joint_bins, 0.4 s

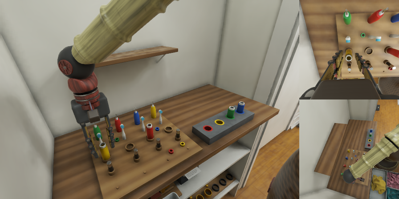R joints -36 36 17 68 0 59 46, 608 420 79, -1 0 -100, -18 -98 0, 43. Torso joints 181. Base. Camera 220 510 432, 70 -54 -47, -64 -76 -7

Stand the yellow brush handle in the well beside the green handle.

128 129 129 129 128 125 128 83 128 128 128 128
